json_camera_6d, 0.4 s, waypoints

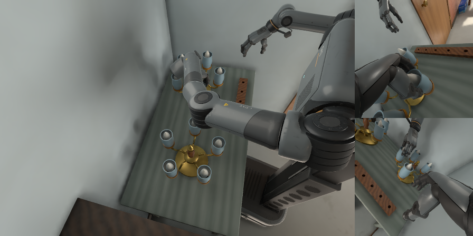R 402 -349 1068, 8 50 86, -100 7 6, 76, tips 16 0 124, 28 93 125, 6 93 124, -13 40 66. L 122 -165 1064, 9 52 85, -78 56 -26, 49, tips 17 -12 124, 26 -78 125, 6 -77 125, -14 -42 57. Base. Camera 1018, -8 -51 -86
{"right": {"position": [0.402, -0.349, 1.068], "rotation": [0.026, 0.861, -0.508, -0.996, 0.065, 0.060], "gripper": 0.076, "thumb": [0.016, 0.000, 0.124], "index": [0.028, 0.093, 0.125], "middle": [0.006, 0.093, 0.124], "ring": [-0.013, 0.040, 0.066]}, "left": {"position": [0.122, -0.165, 1.064], "rotation": [0.614, 0.644, -0.457, -0.785, 0.562, -0.262], "gripper": 0.049, "thumb": [0.017, -0.012, 0.124], "index": [0.026, -0.078, 0.125], "middle": [0.006, -0.077, 0.125], "ring": [-0.014, -0.042, 0.057]}, "base": [0.000, 0.000, 0.000]}

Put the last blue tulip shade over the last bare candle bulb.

{"right": {"position": [0.402, -0.349, 1.068], "rotation": [0.026, 0.861, -0.508, -0.996, 0.065, 0.060], "gripper": 0.076, "thumb": [0.016, 0.000, 0.124], "index": [0.027, 0.093, 0.125], "middle": [0.006, 0.092, 0.124], "ring": [-0.013, 0.040, 0.067]}, "left": {"position": [0.122, -0.165, 1.064], "rotation": [0.614, 0.644, -0.457, -0.785, 0.562, -0.262], "gripper": 0.074, "thumb": [0.017, 0.001, 0.124], "index": [0.028, -0.093, 0.125], "middle": [0.006, -0.093, 0.125], "ring": [-0.013, -0.041, 0.062]}, "base": [0.000, 0.000, 0.000]}
